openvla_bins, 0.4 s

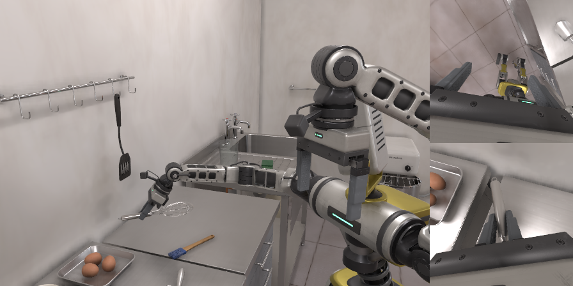R -278 275 1378, -59 80 11, -18 -26 95, 19. L 182 87 589, 1 96 28, -41 -25 88, 110. Camera 719, -1 -96 -28

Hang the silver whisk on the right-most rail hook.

128 101 120 128 128 128 0 128 102 120 128 128 128 255
